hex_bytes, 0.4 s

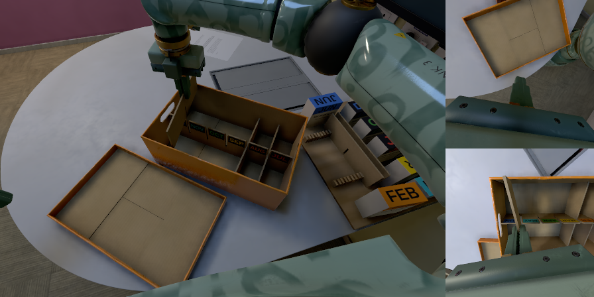R -98 358 401, 0 100 0, 98 0 -19, 3. L -367 321 107, 25 97 -3, 45 -14 -88, 0. Base. Head -11 57. Camera 545, 0 84 54, 100 0 0

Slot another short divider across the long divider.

7FB8368DD7F77FFA64FFF800800800800800800FFF800800800800800
